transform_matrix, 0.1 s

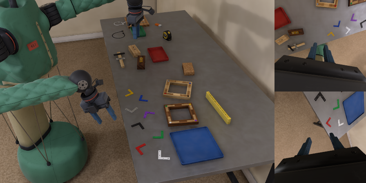R 780 -370 172, 37 12 -92, 89 22 39, 62. L 714 139 313, 0 0 -100, 0 -100 0, 23. Camera 1248 -1109 953, -32 73 -60, 93 37 -4
right matrix: -0.251 0.894 0.371 0.780 0.968 0.222 0.120 -0.370 0.025 0.389 -0.921 0.172; gripper: 0.062
left matrix: 1.000 0.000 0.003 0.714 0.000 -1.000 0.001 0.139 0.003 -0.001 -1.000 0.313; gripper: 0.023

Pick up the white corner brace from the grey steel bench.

right matrix: -0.015 0.895 0.445 0.816 0.988 -0.057 0.146 -0.365 0.156 0.442 -0.883 0.154
left matrix: 1.000 0.000 0.003 0.713 0.000 -1.000 0.001 0.139 0.003 -0.001 -1.000 0.313
